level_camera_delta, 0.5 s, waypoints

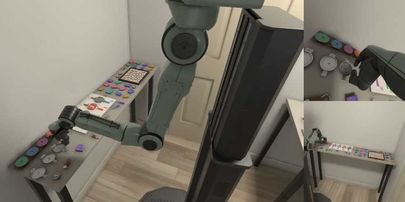R -428 753 636, 0 100 1, -80 -1 60, 4, tips 22 39 129, 24 73 131, 8 52 89, -14 48 79. Base. Camera 787, 2 60 80, 100 -3 0

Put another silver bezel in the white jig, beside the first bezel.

R498500492499500500499t500500500i500500500m500500500r500500499
